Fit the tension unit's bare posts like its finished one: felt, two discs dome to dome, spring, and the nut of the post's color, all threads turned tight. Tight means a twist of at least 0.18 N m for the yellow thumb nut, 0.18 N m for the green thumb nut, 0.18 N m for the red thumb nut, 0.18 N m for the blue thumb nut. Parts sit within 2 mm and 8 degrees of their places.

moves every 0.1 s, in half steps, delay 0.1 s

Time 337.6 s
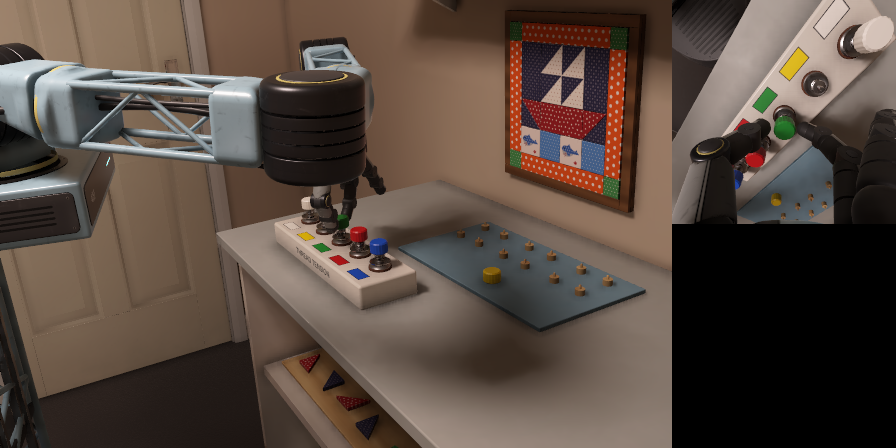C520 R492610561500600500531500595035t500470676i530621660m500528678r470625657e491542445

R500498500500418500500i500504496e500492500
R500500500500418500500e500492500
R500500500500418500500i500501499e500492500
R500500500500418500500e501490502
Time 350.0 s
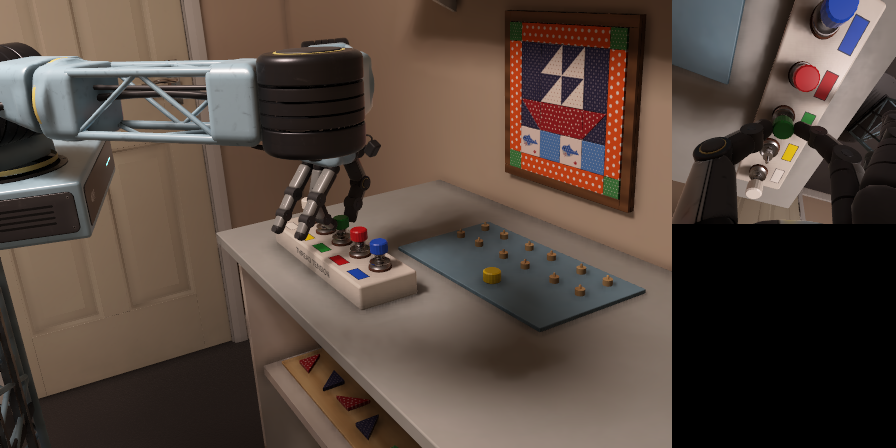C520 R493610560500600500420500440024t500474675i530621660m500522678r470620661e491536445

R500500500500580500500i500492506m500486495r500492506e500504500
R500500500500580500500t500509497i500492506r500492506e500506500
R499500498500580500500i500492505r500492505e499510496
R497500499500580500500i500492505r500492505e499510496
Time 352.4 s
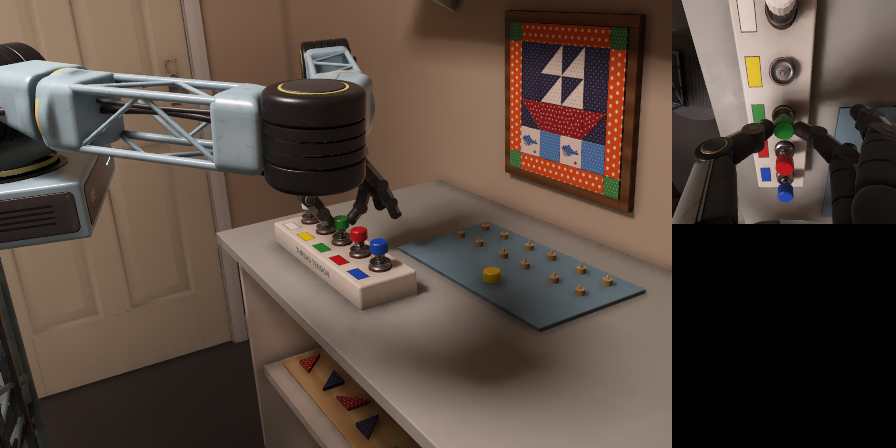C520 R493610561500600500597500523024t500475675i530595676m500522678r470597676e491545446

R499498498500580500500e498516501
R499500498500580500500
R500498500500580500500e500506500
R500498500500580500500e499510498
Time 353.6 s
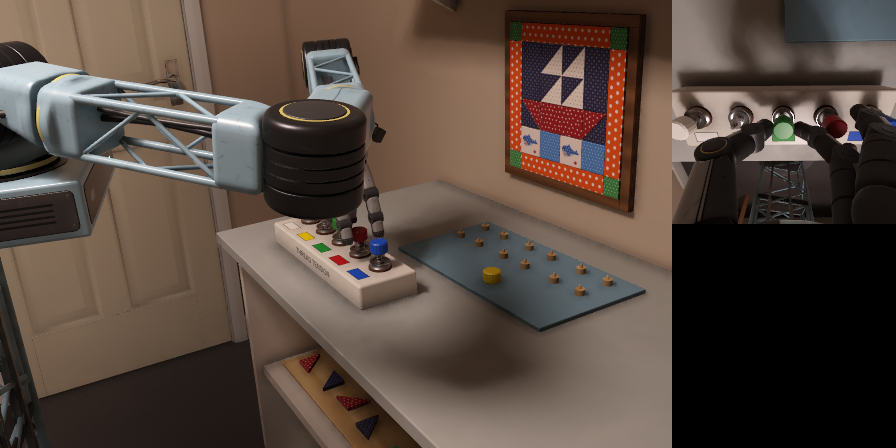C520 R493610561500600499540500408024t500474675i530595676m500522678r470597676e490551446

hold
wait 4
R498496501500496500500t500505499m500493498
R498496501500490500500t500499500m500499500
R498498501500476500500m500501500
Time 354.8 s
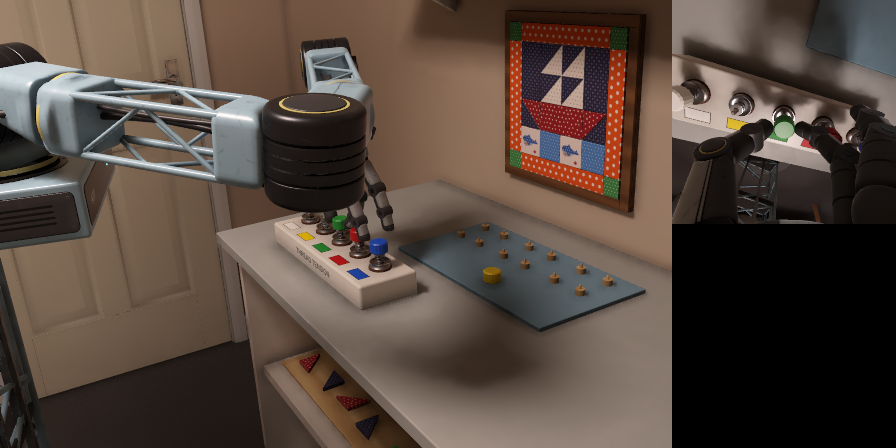C520 R493610561500600500575500434028t500473676i530595676m500524678r470597676e491548446

R498500501500418500500t500497500e501490502
R498498501500418500500t500499500m500502500e501494502
R498500501500418500500i500512494m500502500r500511494
R500500500500418500500i500515492r500515491e501486496
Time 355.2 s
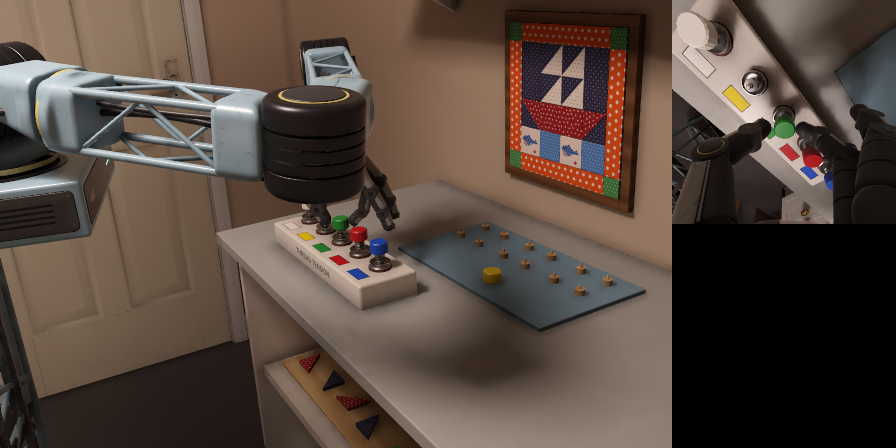C520 R493610561500600500599500489033t500470676i530596675m500526677r470599675e491546446

R499498498500418500500t500499500i500517490r500519487e500490500
R499500498500416500500i500516490r500514490e499492498
R500500500500416500500i500513491r500512490e500494500
R498500501500418500500i500511492r500509493
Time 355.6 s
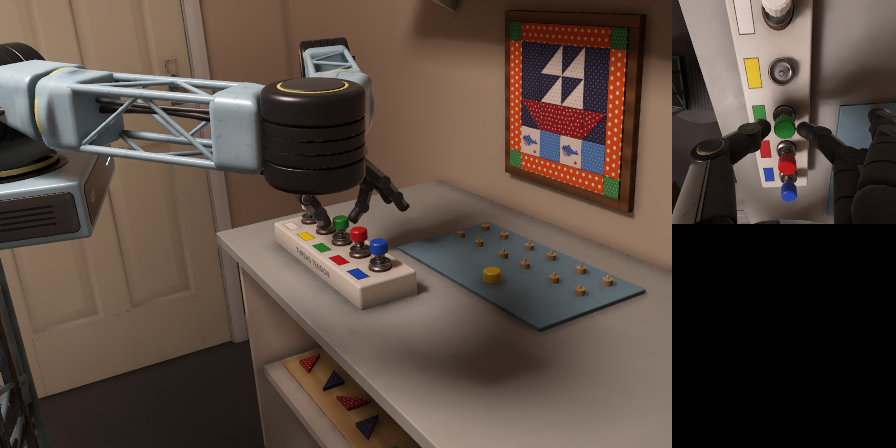C520 R493610561500600500588500548034t500470676i530618663m500527678r470618662e491544445

R498500501498418501500i500506494e502492499
R499500498498418501500
R500500500500418500500r500501499e500496500
R500498500500418500500i500505496e500496500
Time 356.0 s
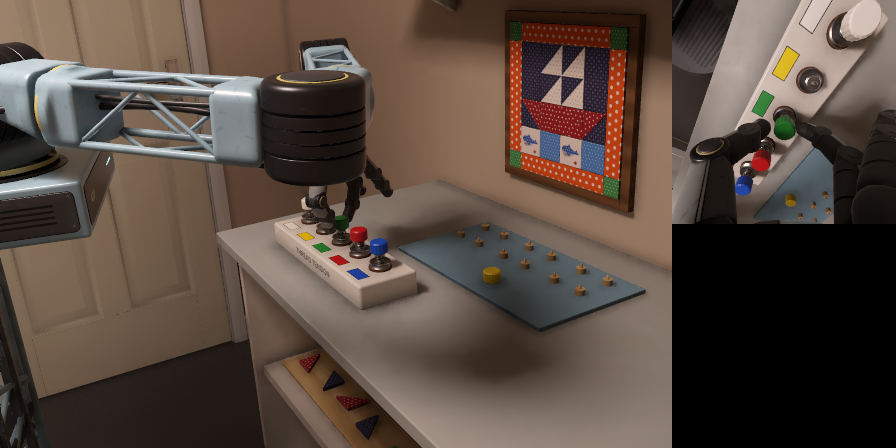C520 R492610561500600500544500590034t500470676i530620661m500528678r470624657e491542445

R499498498500418500500i500505496
R502500499500418500500e500492500
R500500500500418500500i500503497
R500500500500418500500e500496500
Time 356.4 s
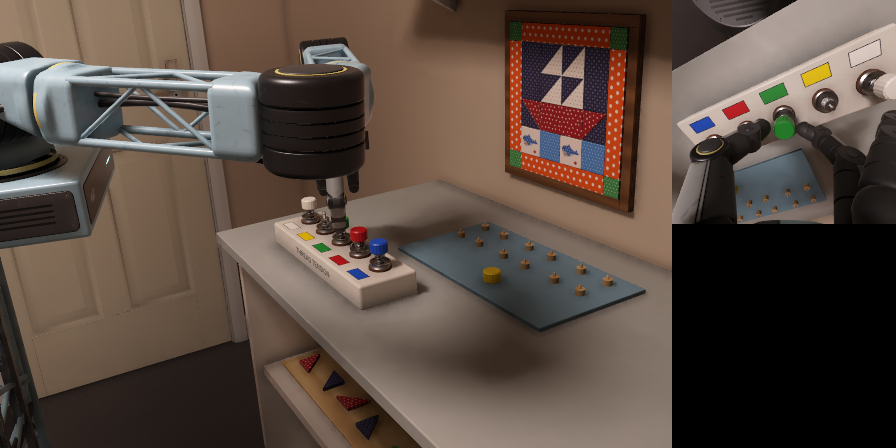C520 R492610561500600500485500599034t500470676i530624658m500528678r470624657e491540445

R499498498500418500500e499492498
R499500498500418500500e499494498
R500500500500418500500e501492502
R500500500500418500500e500496500
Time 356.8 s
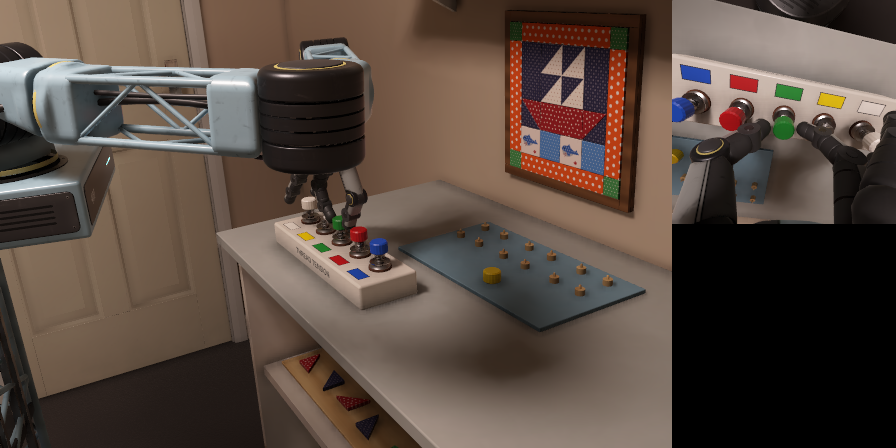C520 R492610560500600500431500573034t500470676i530625657m500528678r470625657e491538445

R502500499500418500500e500494500
R502500499499420498500e501494502
R500500500499420498500e501496502
R500500500500418500500e500492500
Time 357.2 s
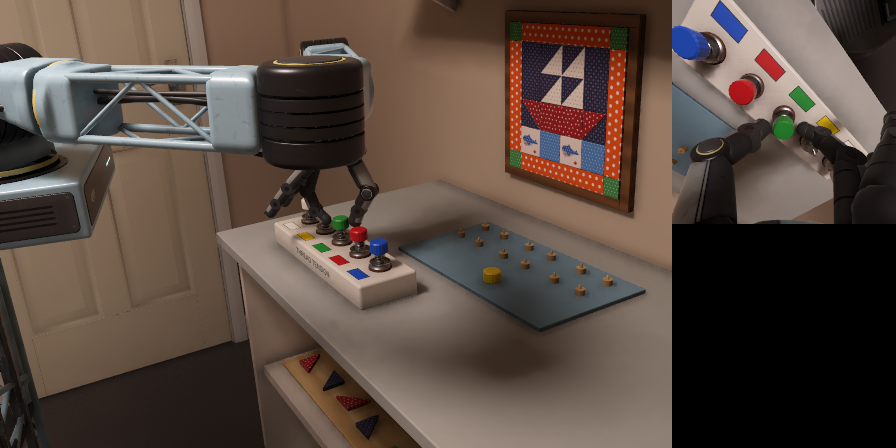C520 R492610560500600500402500521034t500470676i530625657m500528678r470625657e491537445

R500500500498418501500e501494504
R500500500500418500500e501494502
R501500502500418500500e501496502
R502500499500418500500e500498500
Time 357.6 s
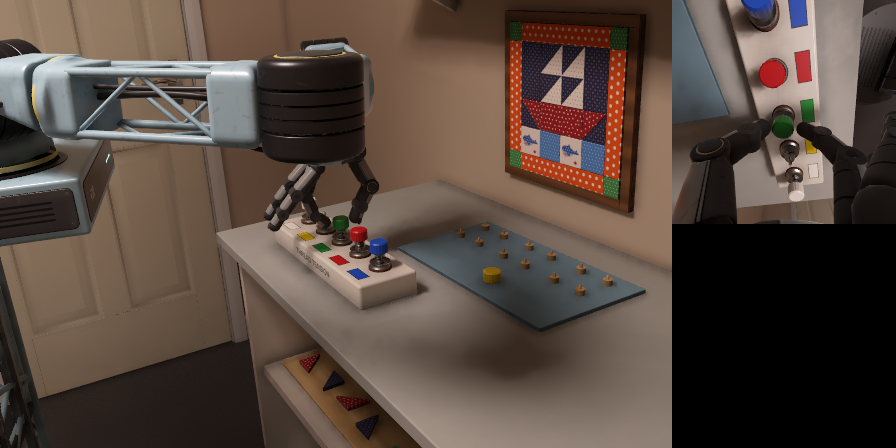C520 R493610560500600500408500462034t500470676i530625657m500528678r470625657e491536445

R502496499500418500500e500494500
R500502500500418500500
R500498500500418500500e500494500
R498498501500418500500
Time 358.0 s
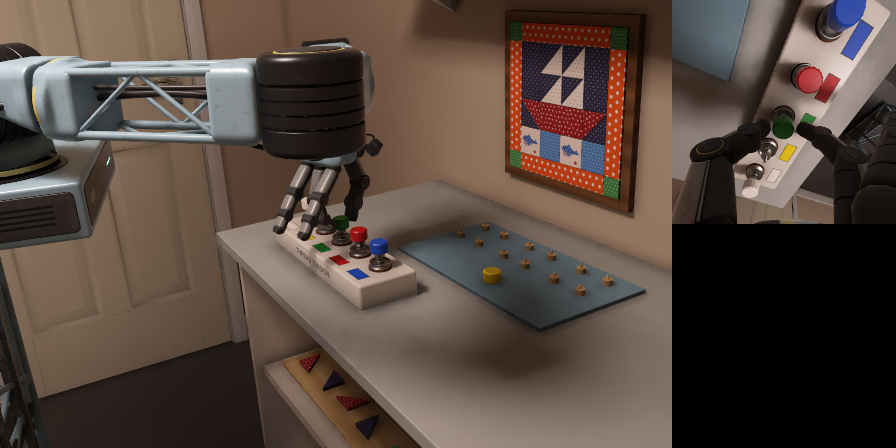C520 R493610560500600500446500416034t500470676i530625657m500528678r470625657e491535445

R500500500500424500500e500496500
R500500500500452500500
R500500500500482500500
R500500500
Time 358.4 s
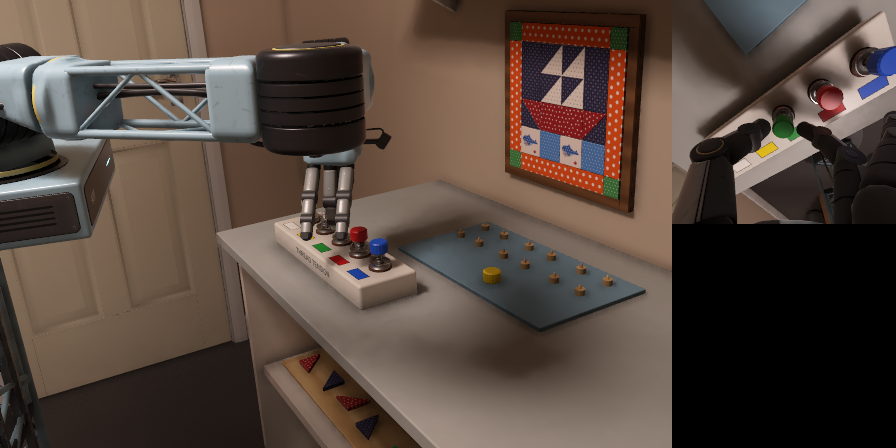C520 R493610560500600500480500402034t500470676i530625657m500528678r470625657e491534445

hold
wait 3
R500502500
hold
R500500500
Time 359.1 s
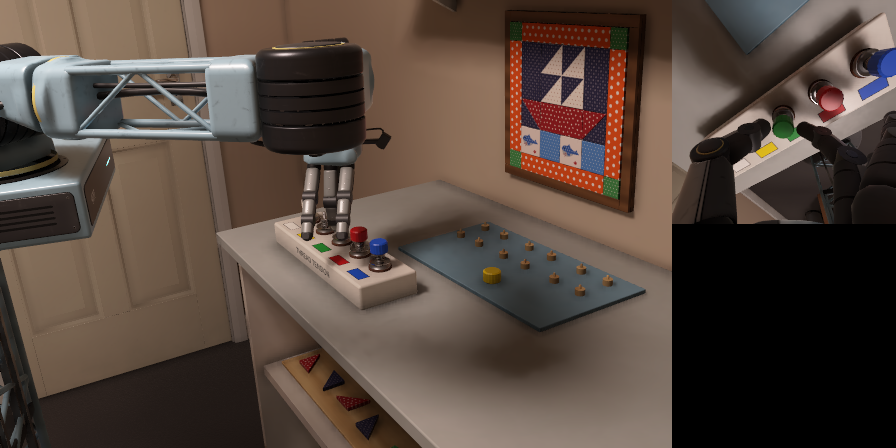C520 R493610560500600500480500402034t500470676i530625657m500528678r470625657e491534445

hold
hold
R500500500500502500500t500503500m500498500
R500500500500506500500t500505500m500496500
R500500500500512500500e499508498
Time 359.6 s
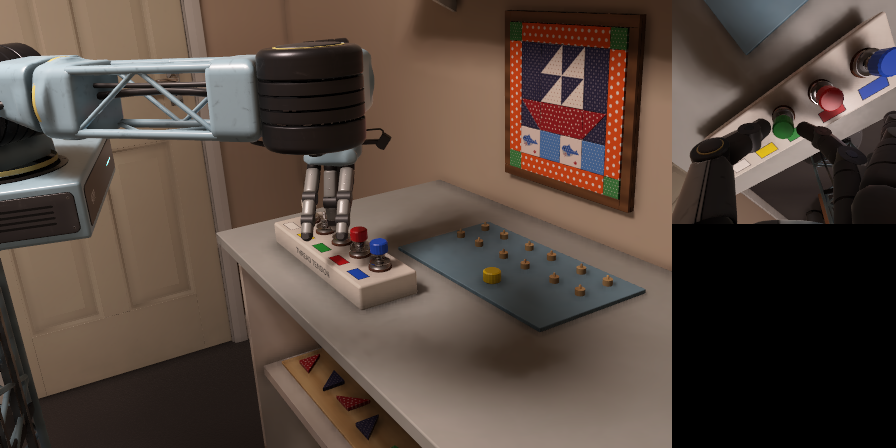C520 R493610560500600500478500402031t500471676i530625657m500526678r470625657e491534445

R500500500500520500500t500505500m500496500
R500500500500538500500t500499500m500496501
R500500500500558500500t500501500m500501500e500500500
R499500498500572500500t500508498i500497503m500490497r500497503e499508496
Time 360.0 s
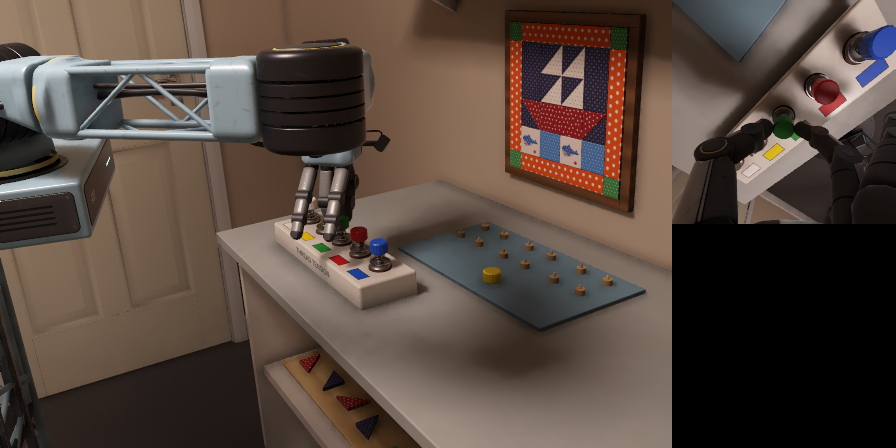C520 R493610560500600500453500412028t500473676i530625657m500524678r470625657e491534445

R499500498500578500500t500515495i500493506m500480492r500493506e499508498
R500498500500582500500t500520492m500473488r500493506e500504500
R500498500500582500500i500492506r500492506e500504500
R499498498500582500500t500520493i500492506m500473489r500492506e499504498
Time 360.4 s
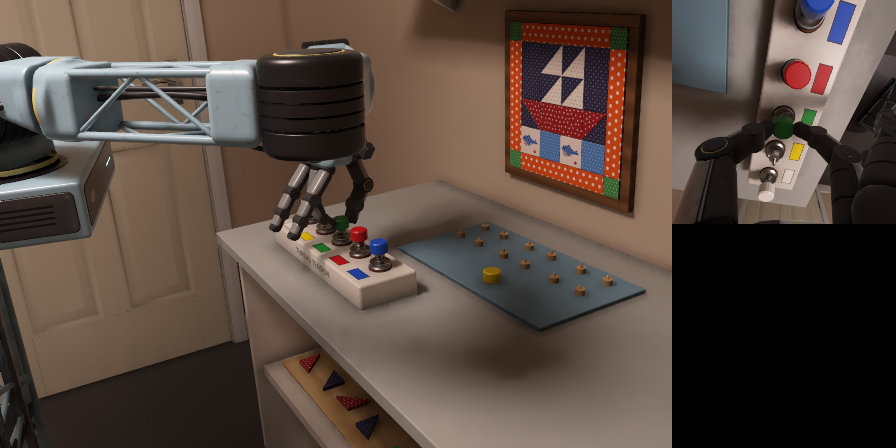C520 R493610560500600500412500453023t500475675i530618663m500521677r470618663e491536445

R497498499500582500500i500492506r500492506e499504498
R497498499500582500500i500492505r500492505e499506498
R499498498500582500500i500492505r500492505e499506498
R497498499500582500500i500492505r500492505e499506498
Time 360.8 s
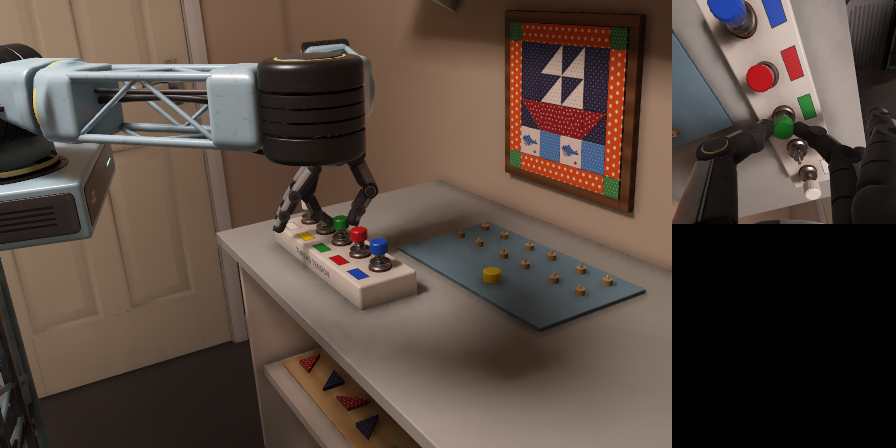C520 R493610560500600500401500512023t500475676i530608669m500521677r470608669e491537445

R497498499500584500500i500492505r500492505e499506498
R497498499500584500500i500492505r500492505e499504498
R497498499500582500500e499506498
R497498499500582500500e499508504
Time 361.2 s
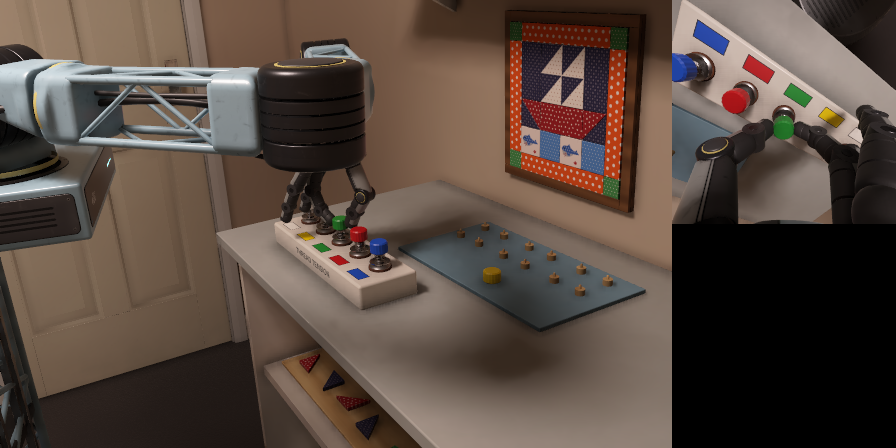C520 R493610561500600500426500567023t500475676i530600675m500521677r470599675e491539445

R497498499500582500500e499508504
R497498499500582500500m500473488r500500499e500504500
R497498499500582500500e500508500
R497498499500582500500e500506500
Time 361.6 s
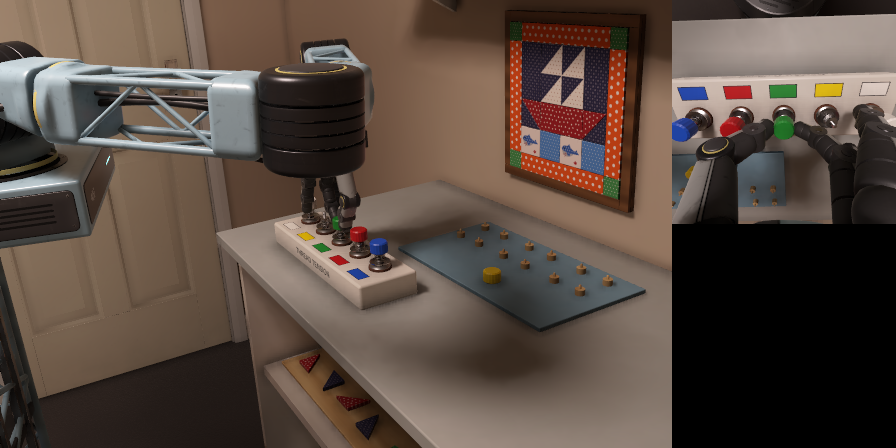C520 R493610561500600500477500597023t500476676i530598675m500522678r470598675e491540445

R498498501500582500500i500501499m500472488r500497501e500506500
R498498501500582500500e500508500
R498498501500582500500e500508500
R498498501500584500500i500498501e501506502
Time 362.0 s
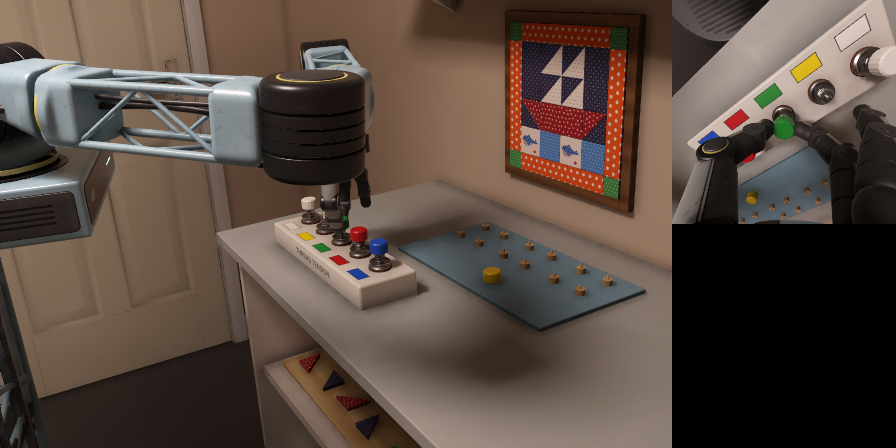C520 R493610561500600500536500593023t500476676i530599675m500522678r470595676e491542445

R498498501500584500500e501506502
R498498501500582500500e500510500
R498498501500582500500e500510500
R498498501501582502500e499510504
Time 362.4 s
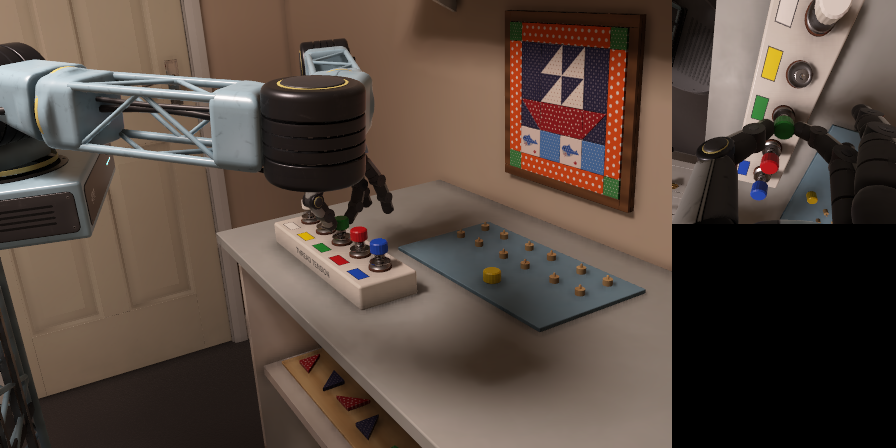C520 R493610561501600500583499555023t500476676i530597676m500522678r470595676e491544445

R500498500501582502500e499510504
R500498500500582500500e500508500
R498498501500580500500e500508500
R500498500500566500500e500506500
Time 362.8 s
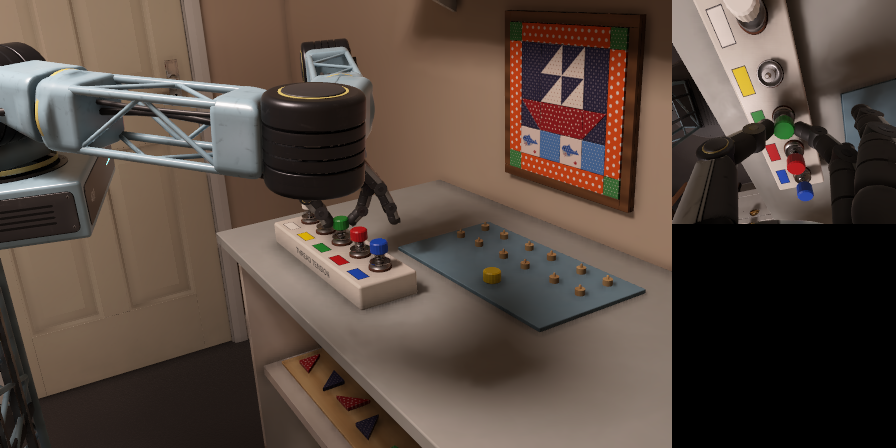C520 R493610561500600500600500499023t500476676i530597676m500522678r470595676e491546445

R500498500500552500500
R498498501500544500500e500506500
R500498500500540500500
R500498500500540500500e499512503
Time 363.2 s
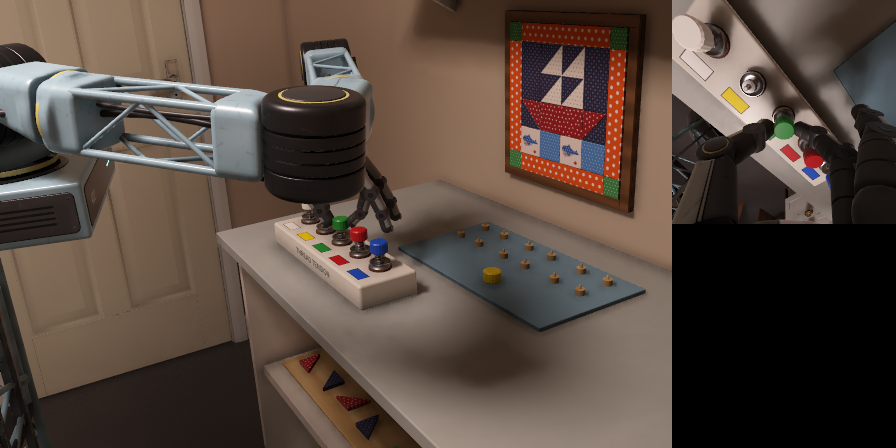C520 R493610561501600500594499465023t500476676i530597676m500522678r470595676e491547445

R498498501500542500500
R500498500501542502500
R500498500501542502500e499506498
R500498500500542500500
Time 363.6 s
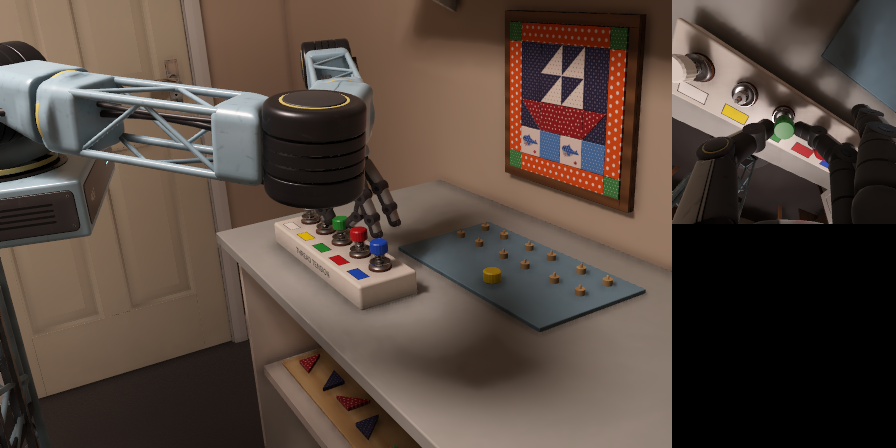C520 R493610561500600500578500438023t500476676i530597676m500522678r470595676e491549446

R500498500500542500500e499508498
R500498500500542500500
R500498500500542500500e499512503
R500498500500542500500
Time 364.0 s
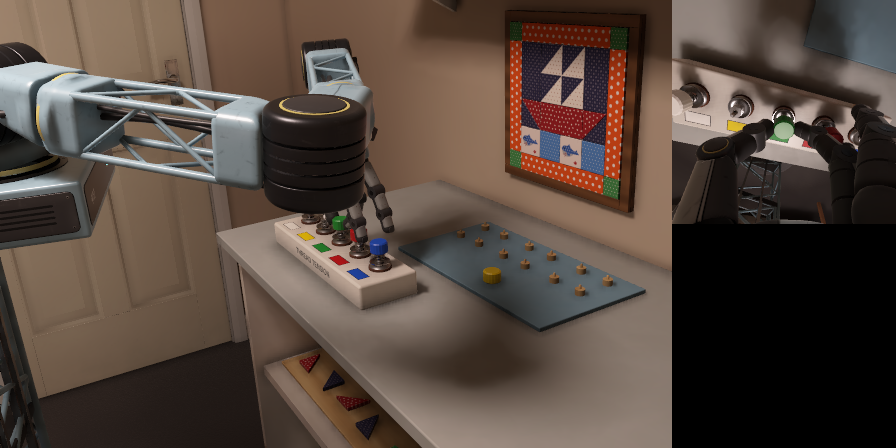C520 R493610561500600500556500417023t500476676i530597676m500522678r470595676e491550446

R500498500500540500500
R500498500500526500500
hold
hold
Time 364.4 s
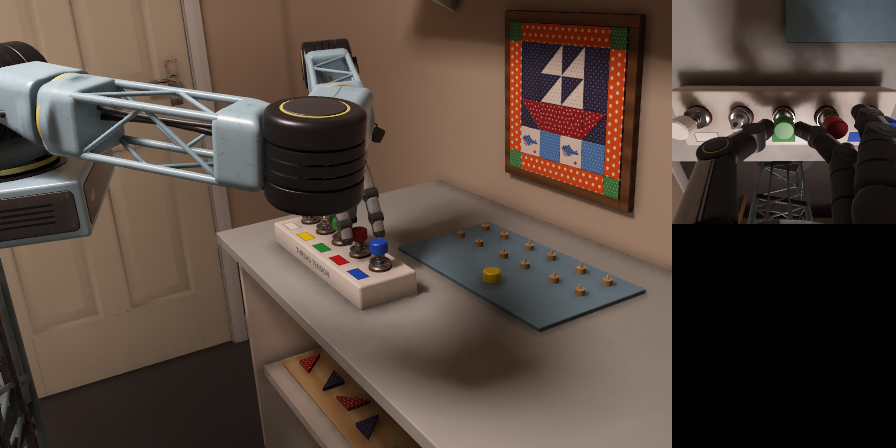C520 R493610561500600499540499408023t500476676i530597676m500522678r470595676e491550446

R500500500
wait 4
R500498500t500516494m500476490
R500496500t500507498m500490497
Rt500499500m500500501
Rm500501500
Rt500499500
Rm500500499
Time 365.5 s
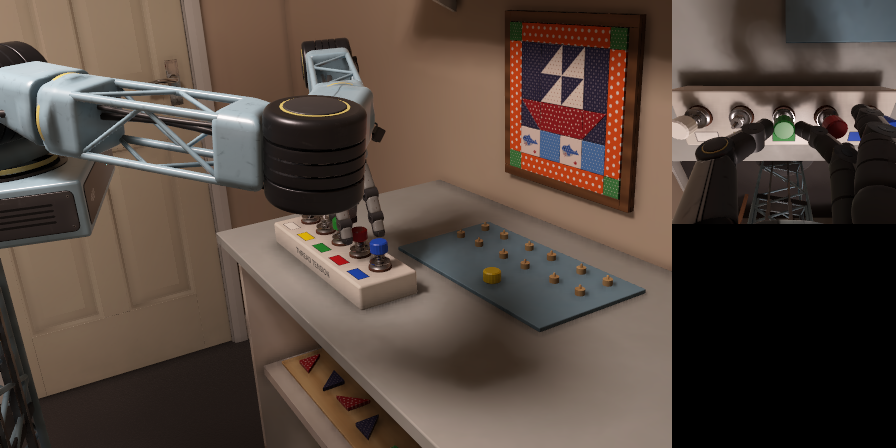C520 R493610561500600499540499408027t500474676i530597676m500524679r470595676e491550446

R500496500t500498499m500501499
R500490500t500494499i500507497m500505499r500507497
R503476497500498500500t500491499i500516491m500509499r500518490
R511466494500492500500t500493500i500516490m500507500r500520488e501480496
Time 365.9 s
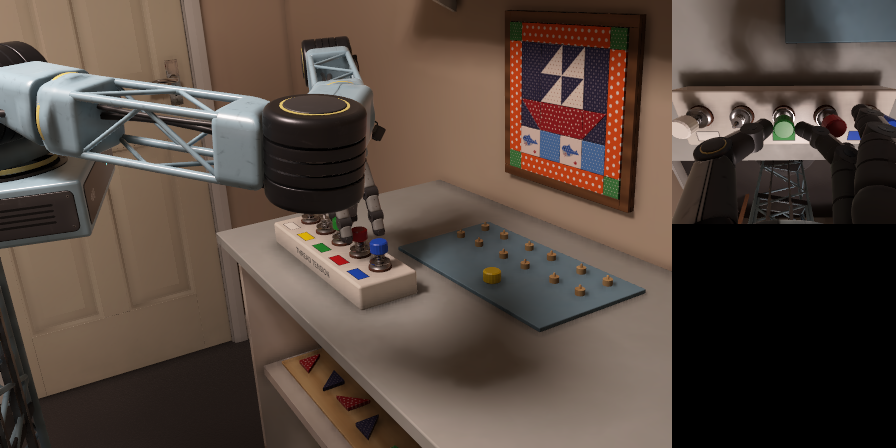C520 R493609561500600500539500408030t500472676i530598675m500525678r470596676e491549446

R534468482500476500500t500496500i500512492r500518488e495482487
R556478472500460500500i500510492r500514490e490488478
R564488464500448500500i500512491r500510492e487486471
R560496466500442500500r500506495e488486472
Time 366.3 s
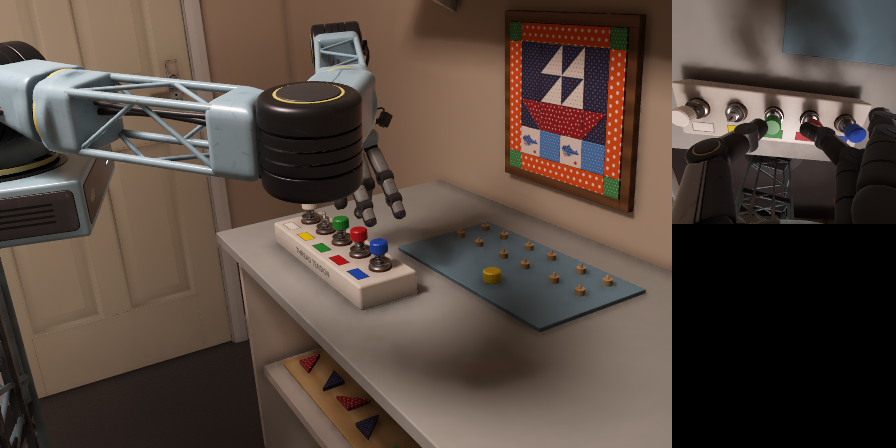C520 R501603556500600500558500419043t500466675i530616664m500532678r470621661e489545442

R557498469500438500500i500507494r500502498e490490478
R556498472500438500500r500505496e491492482
R553500470499438498500e492492484
R549500472499438498500r500503497e493492487
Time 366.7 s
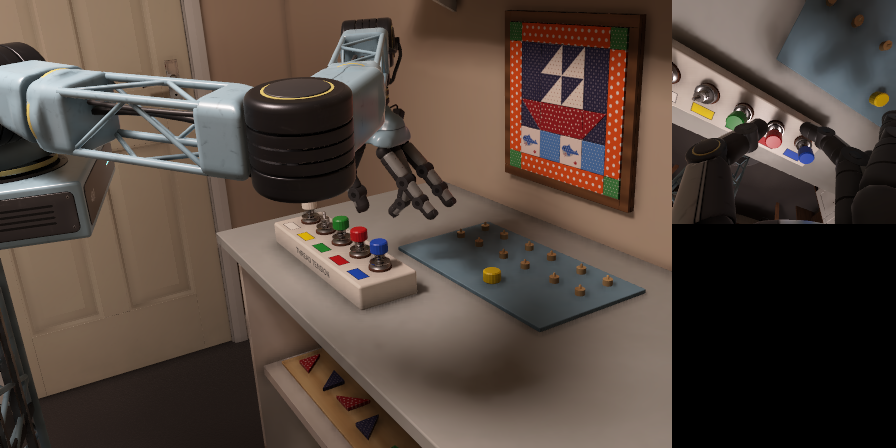C520 R513602550499600500588500452043t500466676i530624657m500532678r470623658e487543437

R548500474500436500500e494494489
R550498474500436500500e494496489
R547500472499436498500e494496489
R547500472499436498500e494494489
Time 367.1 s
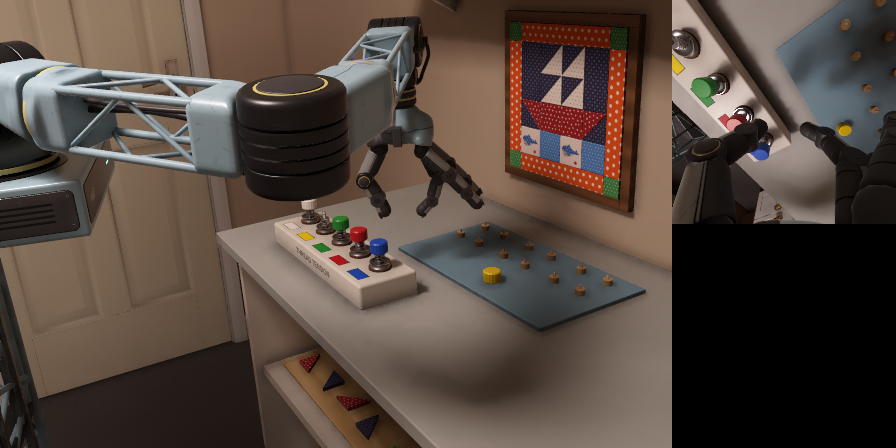C520 R524602544499600500600501497043t500466676i530625657m500532678r470625657e486542435

R550500474499436498500e498488494
R550500474500436500500e499492496
R550498474500436500500e499494498
R552496473499438498500e499488498
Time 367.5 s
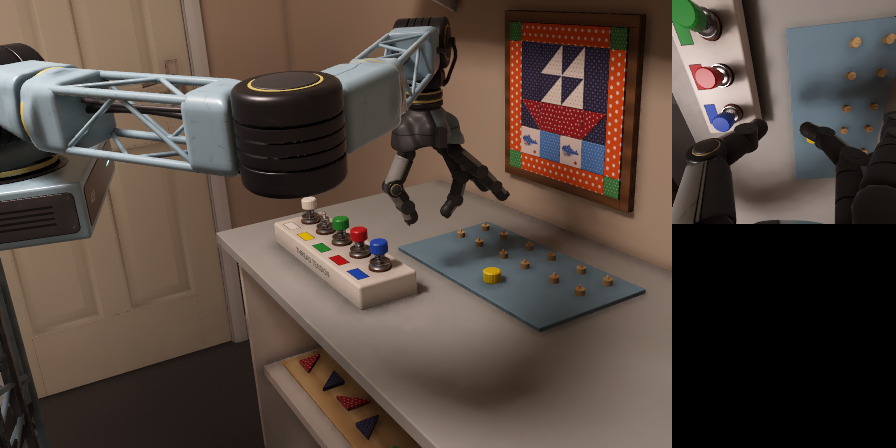C520 R535602538499600500590501543043t500466676i530625657m500532678r470625657e485540434

R553502470499438498500e499492498
R559502468500438500500e500498500
R564506464500440500500e500498500
R564516466499446498500e501504502
